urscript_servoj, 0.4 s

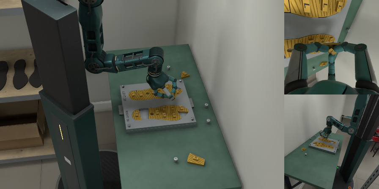R joints 53 -8 116 4 -111 8, 277 -256 104, 34 -48 -81, 38 -72 58, 16, tips 0 -17 135, 13 8 136, -15 8 136. Torso joints 844. Base. Camera -732 -1008 1339, 52 49 -70, 68 -73 0
servoj([0.9277, -0.1470, 2.0261, 0.0708, -1.9445, 0.1361])
rq_move(227)
set_thumb([0.000, -0.017, 0.135])
set_index([0.013, 0.008, 0.136])
set_middle([-0.015, 0.008, 0.136])
set_torso([0.844])
set_base([0.000, 0.000, 0.0000])

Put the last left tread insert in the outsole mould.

servoj([0.8050, 0.0477, 1.7603, 0.5731, -1.9297, 0.9782])
rq_move(253)
set_thumb([0.000, 0.001, 0.122])
set_index([-0.012, -0.005, 0.111])
set_middle([0.011, -0.005, 0.110])
set_base([0.000, 0.000, 0.0006])
